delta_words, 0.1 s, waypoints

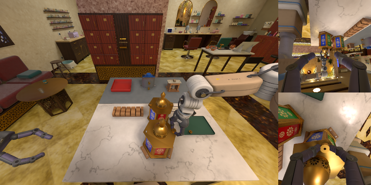R 205 506 283, -5 100 1, 31 2 -95, 17, tips 0 -17 146, 0 17 146. L -366 383 149, 79 57 22, -26 0 97, 49, tips 0 33 146, 0 -32 147. Base. Camera 703, 0 63 78, 100 0 0

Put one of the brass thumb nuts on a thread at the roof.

R right 0 tipnear 2 cw 39 close 14t500522490i500469484 L right 0 tipaway 0 open 1t500500500i500499500 B500500501
